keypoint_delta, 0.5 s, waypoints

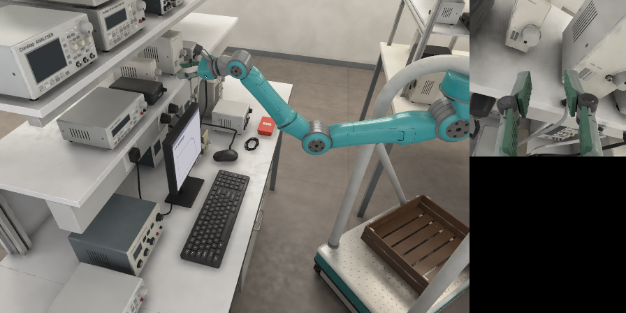R -178 519 1118, -89 28 37, 19 -51 84, 36. Camera 1842, 2 64 77, 100 -2 0

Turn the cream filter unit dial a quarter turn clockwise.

R488506469507502522501479506
